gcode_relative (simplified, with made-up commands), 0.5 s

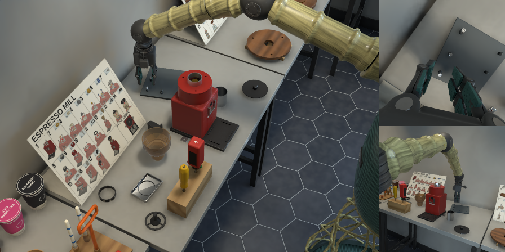R 968 -421 68, 0 -1 -100, -98 -18 0, 42. Base. Camera 485 972 1452, 14 -64 -75, -98 -21 0

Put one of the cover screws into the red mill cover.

G91 G1 X0.5 Y0.6 Z-17.5 A0.0 B0.0 C0.0 S26.1
